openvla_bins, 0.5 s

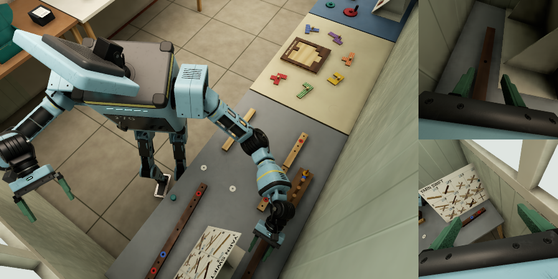R -484 208 834, 48 87 13, -83 49 -25, 110. L 191 448 1068, -41 88 24, -83 -46 30, 52. Base. Camera 1240, -4 -50 -86

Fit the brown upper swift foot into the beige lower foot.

128 128 128 128 128 128 255 122 94 122 139 107 138 121 128 128 128
